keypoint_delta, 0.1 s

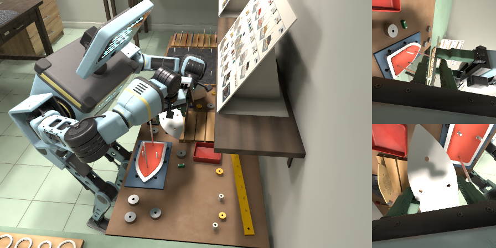R -65 680 844, 0 96 28, -95 9 -30, 89. L -25 679 888, -25 35 -90, -14 -93 -33, 24. Base. Camera 862, -1 65 76, 100 1 0

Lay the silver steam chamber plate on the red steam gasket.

R471491487469520465485489494 L509492526500500499500500499 B500500500
